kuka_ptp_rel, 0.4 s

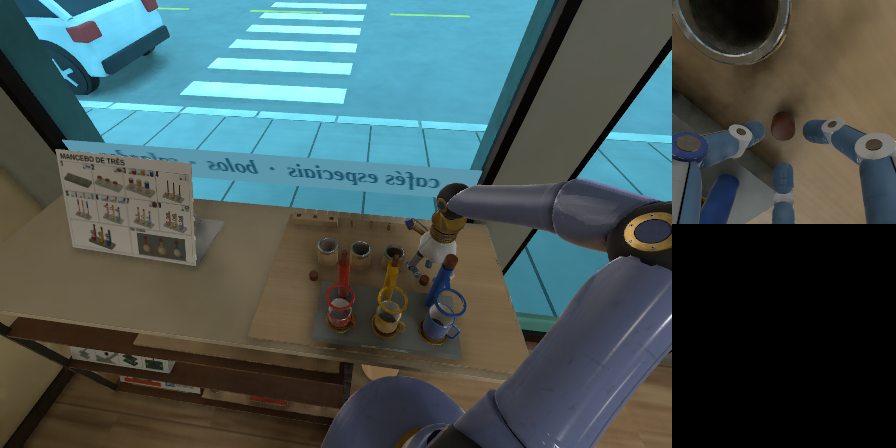R joints -133 -39 -123 110 -41 54 103, 489 -29 61, 0 0 -100, 30 -96 0, 38, tips 0 -27 146, 23 13 147, -24 13 146. Torso joints 572. Base. Camera 20 161 698, 69 9 -72, 12 -99 0

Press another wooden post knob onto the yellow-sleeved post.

PTP_REL {A1 -0.54, A2 -0.73, A3 -0.81, A4 0.28, A5 -0.86, A6 -0.86, A7 0.57}
GRIP(37.8)
